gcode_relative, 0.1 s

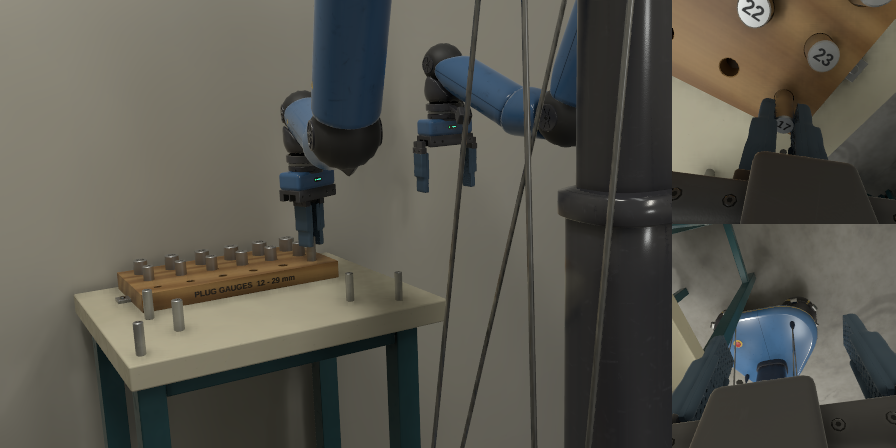R 526 -182 140, 0 0 -100, 0 -100 0, 94. L 532 103 70, 0 0 -100, 39 -92 0, 16. Base. Camera -715 649 358, 89 -42 -19, -44 -90 -5

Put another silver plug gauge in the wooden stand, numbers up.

T2 G91 G1 X0.1 Y0.1 Z-5.3 A0.0 B0.0 C0.0 S0.1
